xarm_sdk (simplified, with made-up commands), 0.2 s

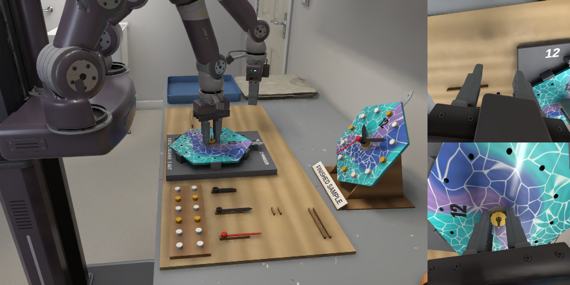R 364 22 70, 0 0 -100, -95 -32 0, 24. L 526 192 130, 0 0 -100, -30 -95 0, 51. Base. Camera 262 -889 530, 11 88 -46, 99 -12 0
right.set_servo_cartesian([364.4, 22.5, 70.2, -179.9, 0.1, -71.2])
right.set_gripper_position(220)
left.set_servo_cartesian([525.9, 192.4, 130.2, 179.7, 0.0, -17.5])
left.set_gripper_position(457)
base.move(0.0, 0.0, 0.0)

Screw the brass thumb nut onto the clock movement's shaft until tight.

right.set_servo_cartesian([364.3, 22.4, 70.6, -180.0, 0.0, -100.7])
right.set_gripper_position(4)
left.set_servo_cartesian([525.7, 192.2, 130.3, 179.8, 0.0, -17.5])
base.move(-0.1, 0.0, 0.0)
